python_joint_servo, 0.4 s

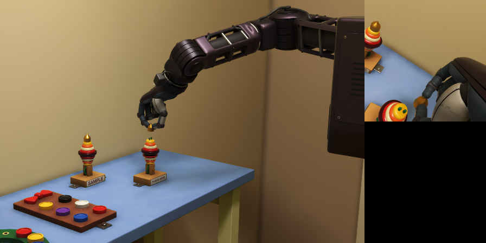R joints 98 31 -108 96 57 -68 88, 587 -85 121, 1 5 -100, 98 -21 0, 5, tips 15 26 91, 15 49 92, 5 38 53, -8 35 48, -18 34 44. Torso joints 529. Camera -170 938 424, 54 -82 -22, -83 -55 2
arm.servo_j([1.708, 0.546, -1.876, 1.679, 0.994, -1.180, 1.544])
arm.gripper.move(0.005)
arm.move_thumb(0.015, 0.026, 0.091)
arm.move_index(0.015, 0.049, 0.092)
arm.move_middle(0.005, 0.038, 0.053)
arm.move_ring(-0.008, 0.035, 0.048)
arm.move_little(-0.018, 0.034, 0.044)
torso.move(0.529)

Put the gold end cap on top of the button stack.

arm.servo_j([1.698, 0.522, -1.870, 1.702, 0.982, -1.206, 1.585])
arm.gripper.move(0.000)
arm.move_thumb(0.015, 0.032, 0.089)
arm.move_index(0.016, 0.044, 0.089)
arm.move_middle(0.005, 0.037, 0.053)
arm.move_ring(-0.008, 0.034, 0.048)
arm.move_little(-0.018, 0.033, 0.044)
